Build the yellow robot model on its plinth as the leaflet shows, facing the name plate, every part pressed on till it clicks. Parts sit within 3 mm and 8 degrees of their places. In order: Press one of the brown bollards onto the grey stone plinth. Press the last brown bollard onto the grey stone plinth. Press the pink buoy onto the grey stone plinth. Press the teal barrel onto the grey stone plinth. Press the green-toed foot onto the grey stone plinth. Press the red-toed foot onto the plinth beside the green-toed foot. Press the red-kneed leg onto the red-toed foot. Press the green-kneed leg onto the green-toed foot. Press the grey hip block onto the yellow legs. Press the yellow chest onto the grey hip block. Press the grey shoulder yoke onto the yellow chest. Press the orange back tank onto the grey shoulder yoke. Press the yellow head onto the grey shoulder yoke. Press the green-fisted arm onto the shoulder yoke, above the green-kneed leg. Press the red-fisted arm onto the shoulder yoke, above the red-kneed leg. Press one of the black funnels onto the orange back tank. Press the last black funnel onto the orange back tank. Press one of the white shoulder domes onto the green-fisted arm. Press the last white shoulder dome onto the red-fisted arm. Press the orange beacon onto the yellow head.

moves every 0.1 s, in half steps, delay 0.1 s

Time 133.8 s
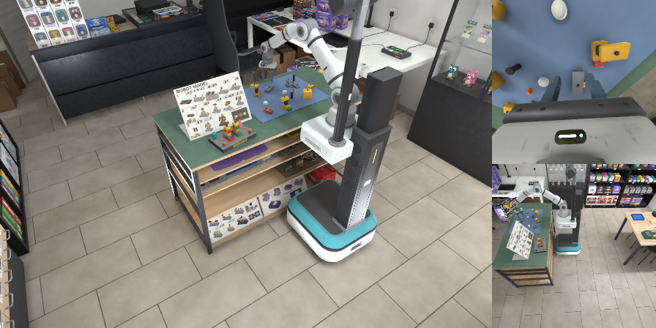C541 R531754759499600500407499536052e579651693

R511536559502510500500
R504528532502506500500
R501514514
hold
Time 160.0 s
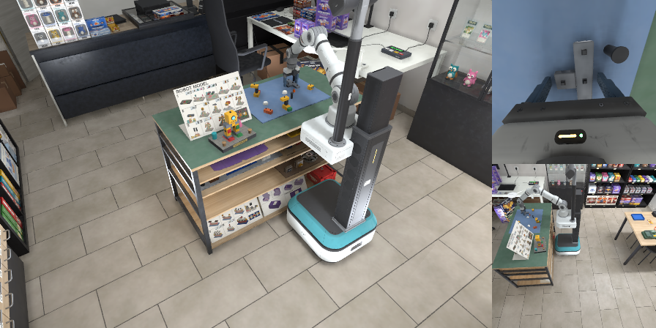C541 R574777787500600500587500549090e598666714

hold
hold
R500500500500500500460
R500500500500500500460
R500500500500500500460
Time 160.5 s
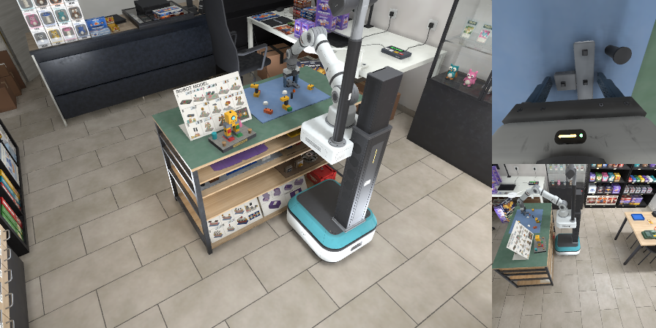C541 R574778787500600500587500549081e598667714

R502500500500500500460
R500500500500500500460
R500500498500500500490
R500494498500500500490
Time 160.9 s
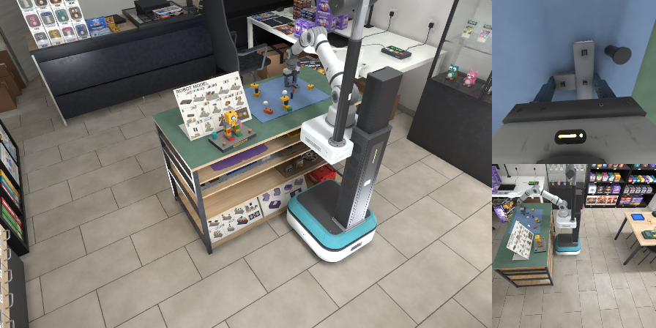C541 R574778787500600500587500549071e598667714

R500472498500500500490
R498442496502502500500
R485414477500506500500
R469402452500512500500
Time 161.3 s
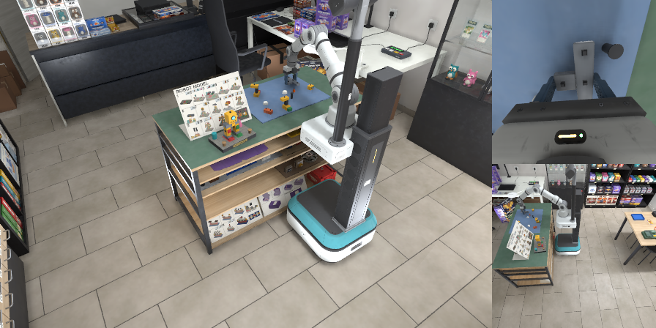C541 R573770786500600501588500548071e598664712

R452406429500518498500
R444418415500522498500
R439432407498526500500
R435442404498526500500
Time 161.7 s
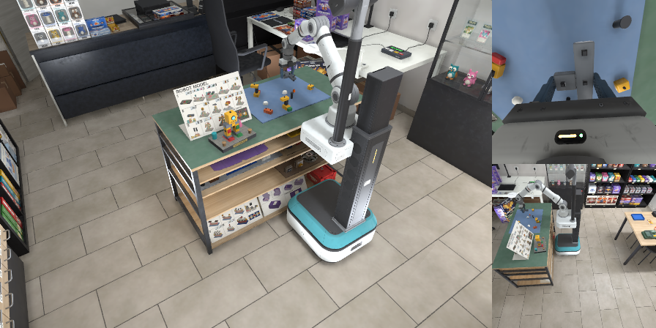C541 R563753772500600501593499537071e596649700

R433450400498528500500
R431454398500528500500
R431458396500528500500
R429462396500528500500
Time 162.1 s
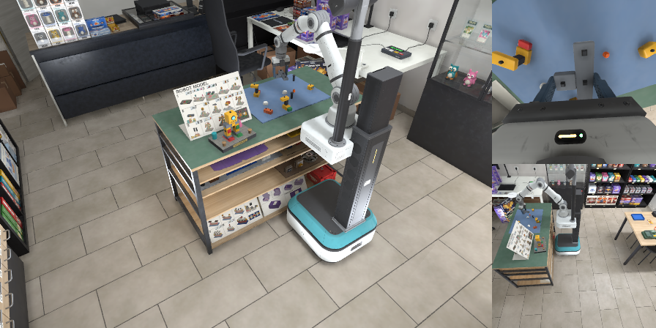C541 R548742750500600501599499516071e591635682

R429466396498528500500
R429468396498528502500
R429470396498528502500
R430472394500528500500
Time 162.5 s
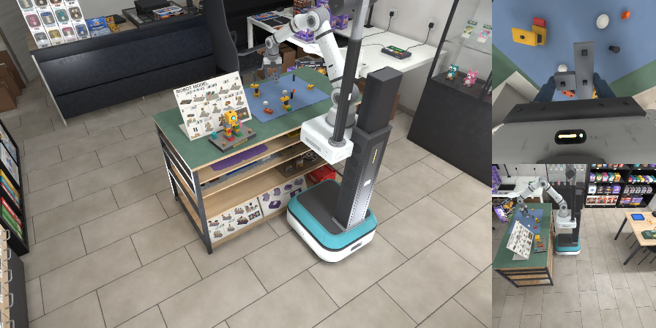C541 R535736731500600501600500499071e588631673

R430472394500528500500
R430474392498528500500
R430476394498528502500
R428480394500528502500
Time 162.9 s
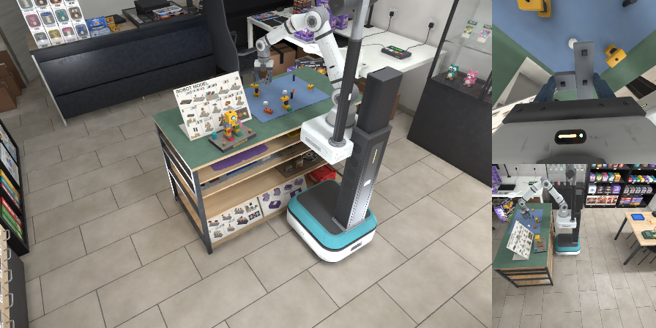C541 R521731710500600500598500479071e585627662

R428480392500528500500
R428480392498528500500
R428482394498528500500
R428486394500530502500
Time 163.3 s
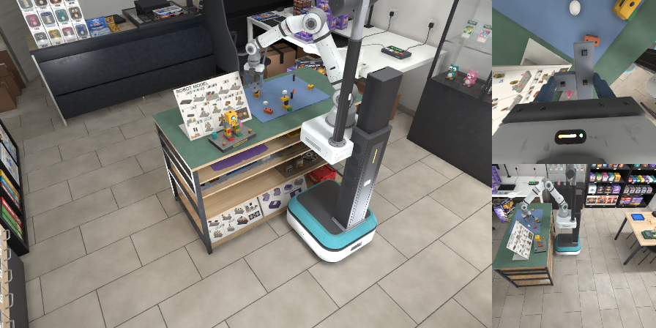C541 R506727689500600500592500460071e581627653

R428486392500530502500
R428488390500528502500
R428490390498528500500
R426492390498528500500
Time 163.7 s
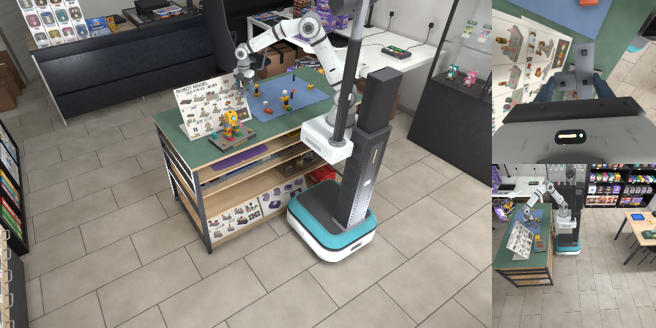C541 R489724665500600500580500441071e572629643

R426494392498530500500
R428500394500528502500
R435506402500526502500
R444514415500522502500
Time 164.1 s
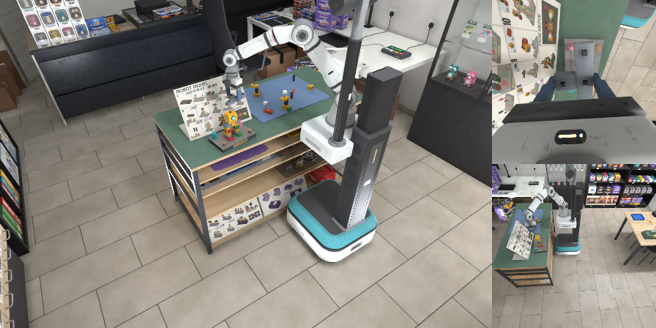C541 R475724644500600500567500426071e562635635

R463526444500516502500
R481536473
R494528494498502500500
hold
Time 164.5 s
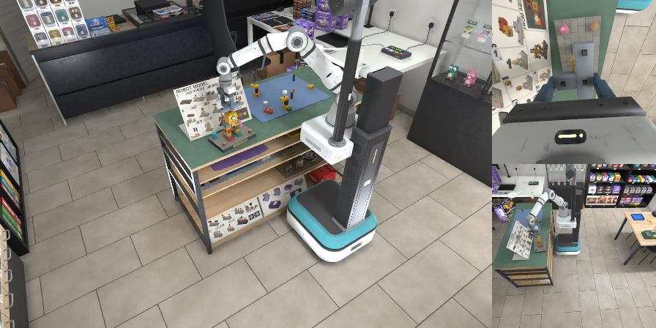C541 R470729636499600500562501421071e558639632

hold
hold
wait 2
R502508502
R502516502502500502500
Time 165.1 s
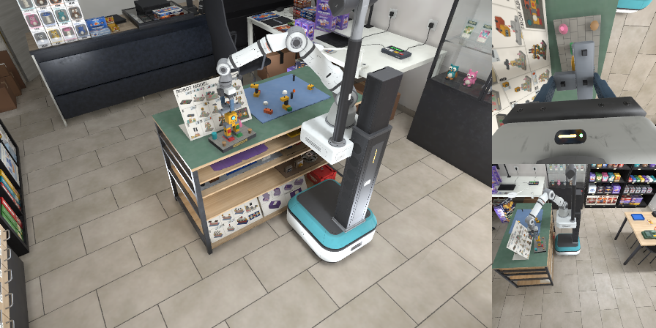C541 R470730636500600499562500421071e557640633

R502520502
R500518500
R500518500
R500522500
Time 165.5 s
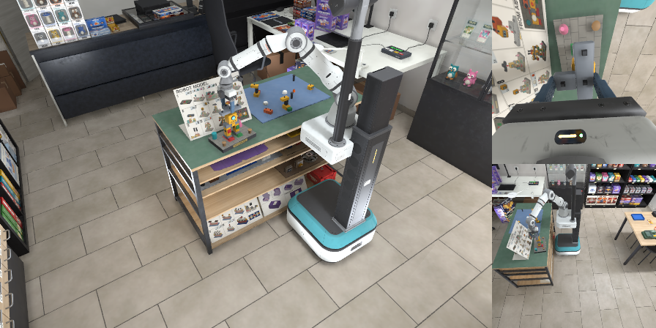C541 R470733636499600500562501421071e556640633

R500524500
R500530500500500500500
hold
hold
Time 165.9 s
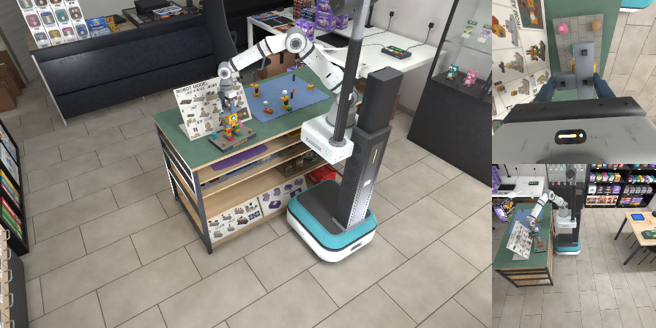C541 R470735636499600499562500421071e555641633

R500516500
R500504500
R500502500
hold
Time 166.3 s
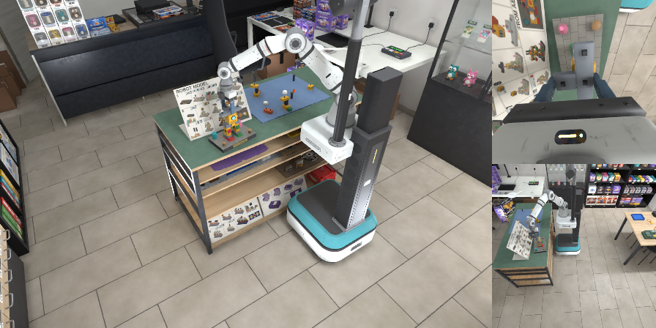C541 R470735636499600500562500421071e556641633

hold
R500502500500500500511
hold
hold
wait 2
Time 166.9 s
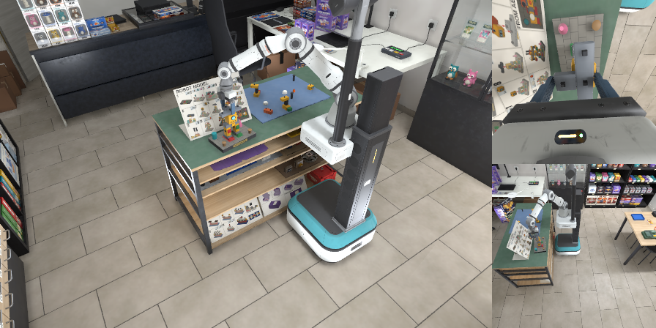C541 R470735636499600500562500421082e556641633

hold
R500486500
R500462500
R515446517500498500500
R542448546500494500500
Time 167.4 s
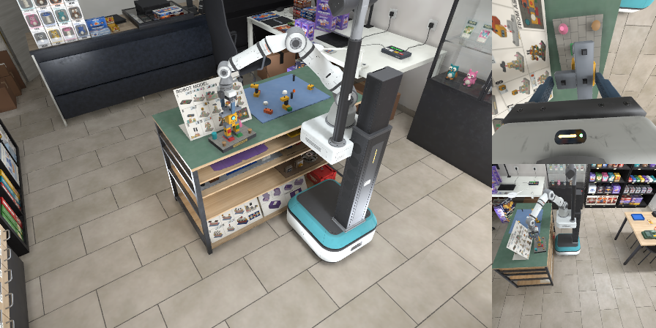C541 R470732636499600500562500421082e557640633

R568464574500492500500
R581482587500490500500
R587498589500488498500
R587508591500488498500
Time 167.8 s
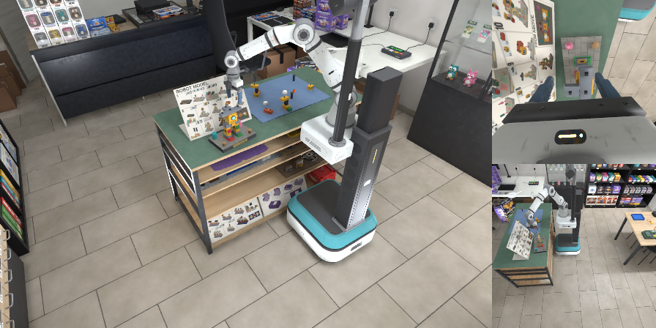C541 R481725649499600500566501425082e567632637

R585514591500488498500
R585520589502488500500
R583528589502488500500
R583534587500488500500
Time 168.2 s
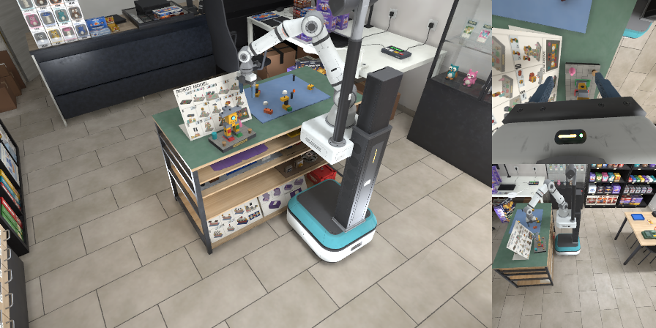C541 R499727666499600500572500431082e578626643

R580542584500488498500
R578552582502490498500
R574562576502490498500
R568574570500490500500
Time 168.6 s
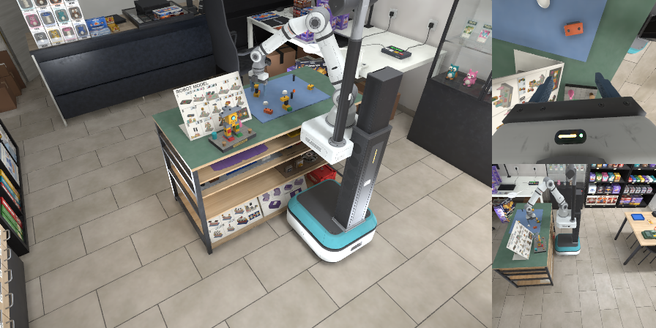C541 R515736683499600500577501437082e584624650

R555582559500492500500
R540584542
R525576525502496498500
R513562513
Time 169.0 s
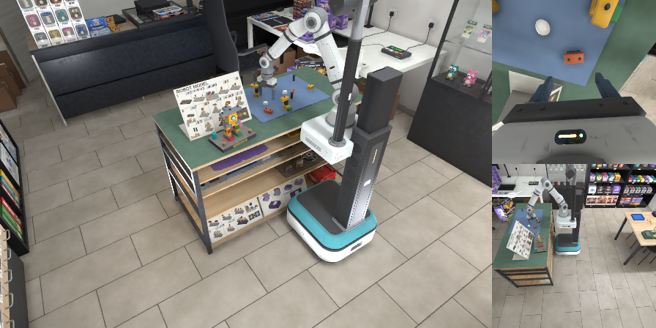C541 R527751695499600500581500441082e582628659

R506542506
hold
R500504500
hold
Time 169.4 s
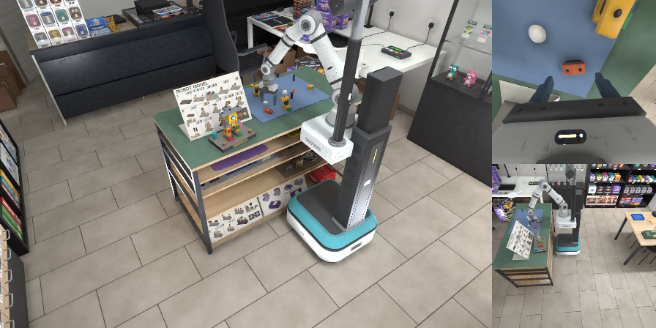C541 R528761697500600500581500442082e578631663

hold
R500520500500500502492
R500542500
R500564500498502500500
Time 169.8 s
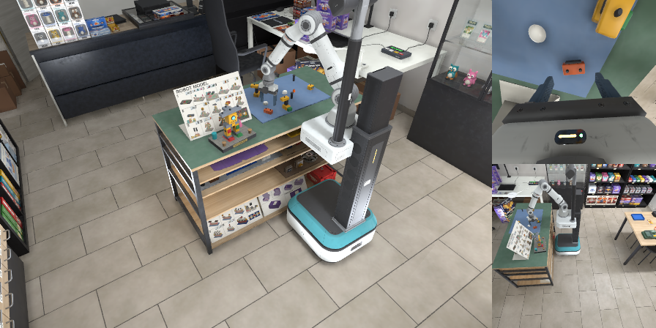C541 R528762697499600500581501442080e577632663

R498568502
R498560500
R500544500
R500522500
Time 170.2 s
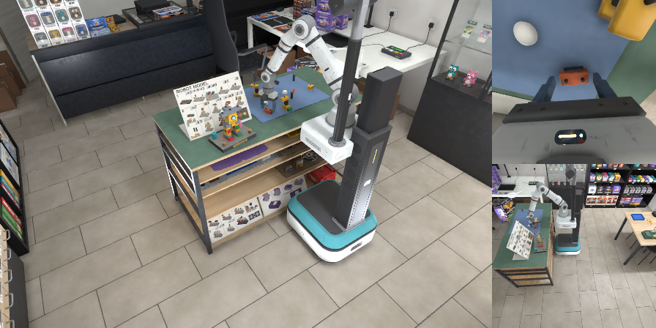C541 R528775697500600499581500441074e570639668

hold
R500500500
hold
hold
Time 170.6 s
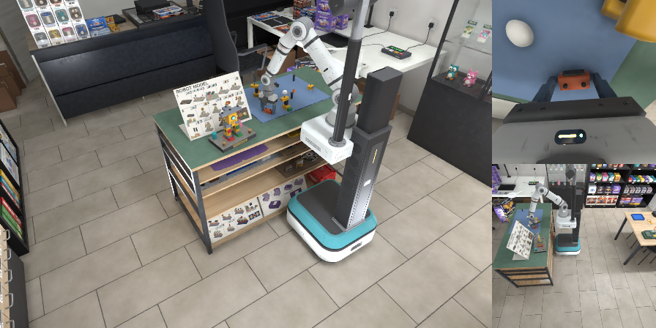C541 R528778697499600500581500441074e569640669

R500498500500500500460
R500498500500500500460
R500498500500500500460
R500500500500500500460
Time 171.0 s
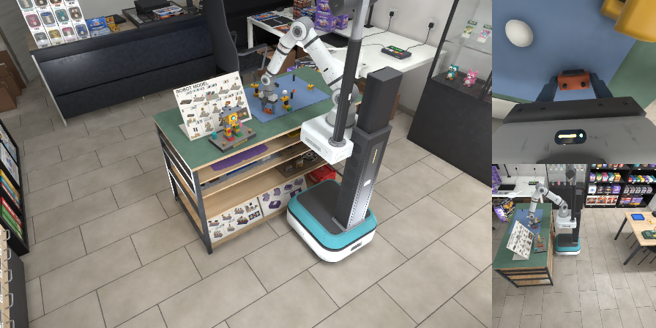C541 R528778697499600500581500441061e569640669

R500500500502500500460
R500500500500500500490
R500486500500500500490
R500460500500500500490
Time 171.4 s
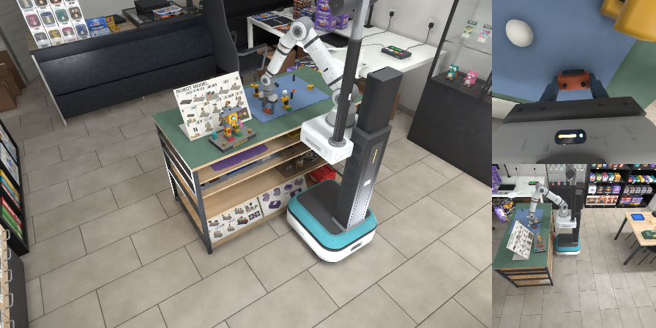C541 R528777697500600500581500441055e569640669

R494426494500496500500
R485400483500490500500
R469388472500482500500
R458390460500474500500
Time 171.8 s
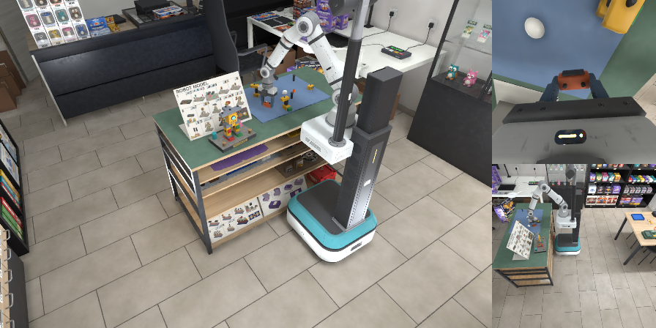C541 R526762695499600500583501445055e575634664

R447402449500468500500
R437412441500464500500
R431422436498460500500
R430430432498456500500
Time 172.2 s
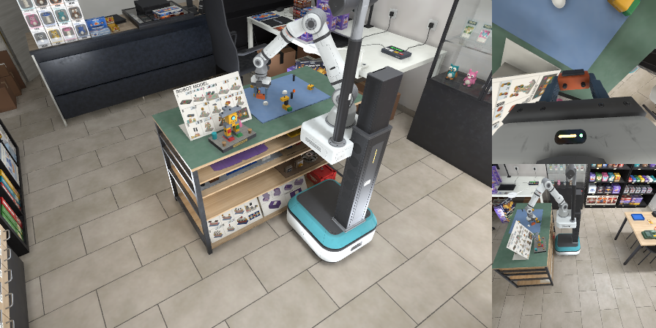C541 R515742685499600501594501465055e580627653

R428438432498454500500
R424444428500454500500
R422450428500454500500
R422456426500452500500
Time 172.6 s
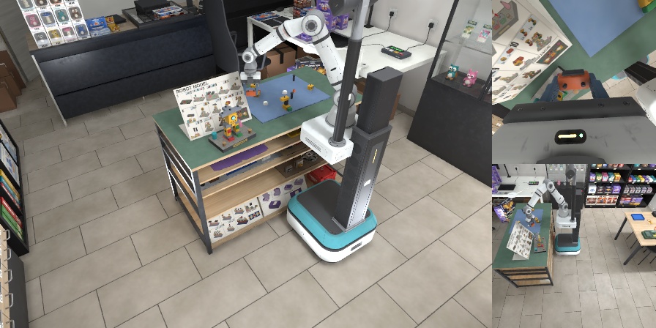C541 R498729669500600500600500500055e577627645

R422460426498452500500
R420464424498452500500
R418470423500450500500
R418478423500450502500
